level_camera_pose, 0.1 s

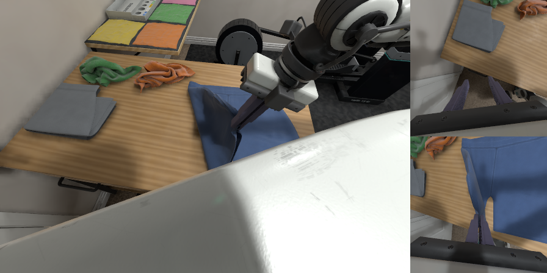R 85 327 227, -34 94 5, 93 34 -15, 4. L -491 258 131, -6 98 17, 94 0 34, 58. Base. Head -20 60. Camera 1326, 0 87 50, 100 0 0
R521582307466594505593534485004 L377565283494598517594500534058 B500500500 E500500

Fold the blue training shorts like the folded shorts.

R521582307466594505593534486006 L378565283494598517594500533058 B500500495
